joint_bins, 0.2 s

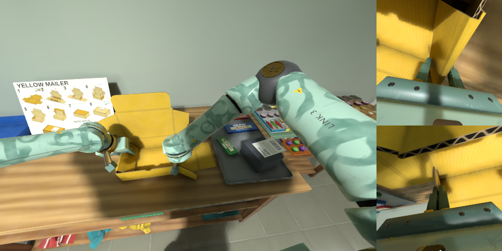R joints 111 9 -129 107 -155 78 -80, 539 -49 59, 64 -5 -76, 8 100 0, 2. L joints 99 43 -111 103 85 -59 83, 556 174 46, 34 -19 -92, 7 98 -18, 38. Torso joints 276. Base. Head -13 42. Camera 172 -18 517, 72 -16 -68, -22 -98 0

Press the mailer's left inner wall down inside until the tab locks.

128 128 128 128 128 128 128 0 128 123 123 136 103 113 156 64 128 128 128 128 128 128
